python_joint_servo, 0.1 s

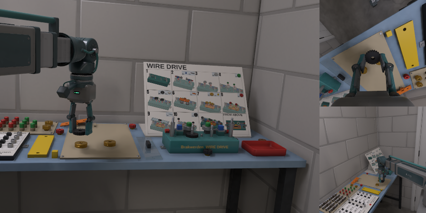R joints 29 90 49 50 0 -90 -4, 539 -272 74, 0 0 -100, 43 90 0, 38. Torso joints 679. Base. Camera -416 -305 331, 96 -20 -19, -19 -98 6
arm.servo_j([0.508, 1.569, 0.049, 0.050, -0.001, -1.566, -0.063])
arm.gripper.move(0.038)
torso.move(0.679)
base.move(0.000, 0.000, 0.000)

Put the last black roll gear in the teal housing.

arm.servo_j([0.569, 1.645, 0.063, 0.064, -0.001, -1.643, -0.115])
arm.gripper.move(0.032)
